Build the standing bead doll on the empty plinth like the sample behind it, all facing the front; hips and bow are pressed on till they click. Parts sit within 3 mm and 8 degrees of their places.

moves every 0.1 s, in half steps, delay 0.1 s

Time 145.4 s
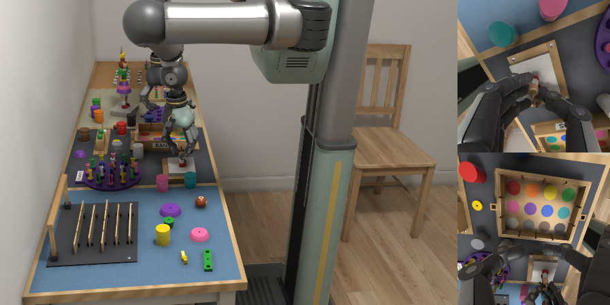C527 R443646623502600500595498532023t500479629i523601631m500520630r477601631e454545687 L473665575509600500404508528014t500515644i523489645m500484647r477490645e460559511

R386460525502500498500 Lt500504500i500495500m500496500r500495500
R388462525503498496500e493474479 L502496498
R386466525 L502480498i500495501m500498500r500494501
R388474523502500498500 L503464496t500502500i500496501r500495501
R402488523 L504454484t500502500i500496501
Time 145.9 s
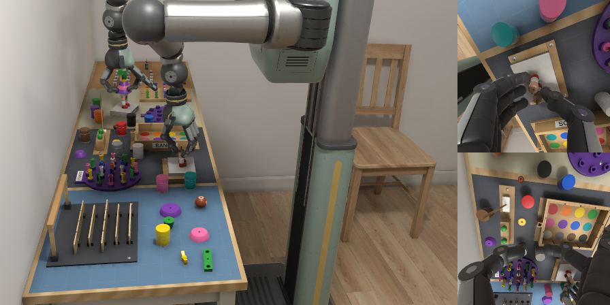C527 R411638630506600501594494532023t500479629i523601631m500520630r477601631e452539682 L473660575509600500404508528020t500519645i523484646m500481647r477483646e460556510

R421500517502500500500 L506452469500500502500
R448512511502500500500 L510460439499500504500
R475518505 L514474411501500506500e530472411
R492514501 L517488389501500506500e543476391
L518500383499500506500
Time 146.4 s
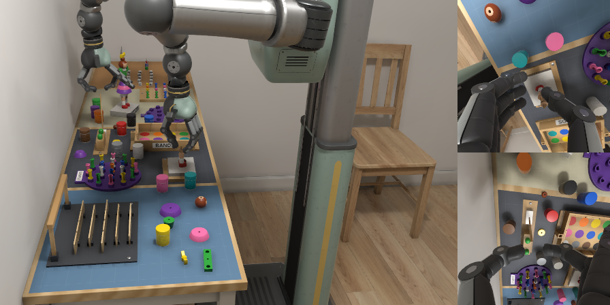C527 R401641633507600502594493532023t500479629i523601631m500520630r477601631e449542675 L475653556505600501404504528022t500520645i523482646m500481647r477482646e467548491

L517508391499500506500r500499501
L514510409499500506500
L511510435r500499500
L507506461500500502500
L503502480
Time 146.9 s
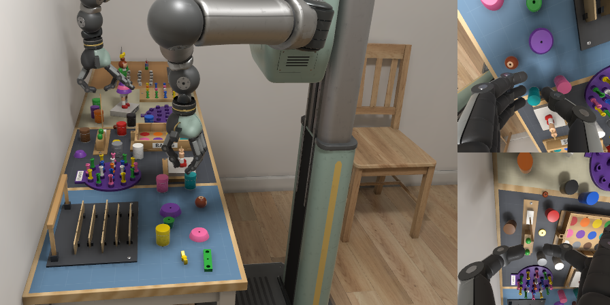C527 R401641632506600502594494532023t500479629i523601631m500520630r477601631e449542675 L478655534500600501404500528022t500520645i523482646m500481647r477481647e480549470

L501500494
hold
hold
hold
hold
L502498502
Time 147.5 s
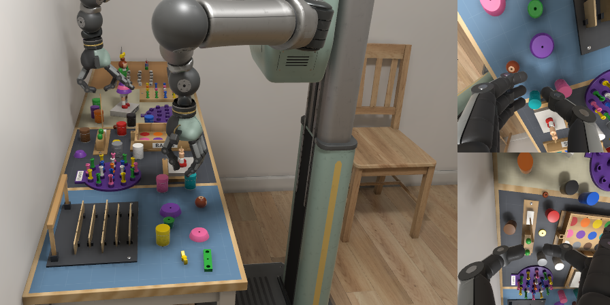C527 R401641632506600502594494532023t500479629i523601631m500520630r477601631e449542675 L478655534500600501404500528022t500520645i523482646m500481647r477481646e481549469

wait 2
L502500500
hold
R504500501
R504514501
R504528501500502500500
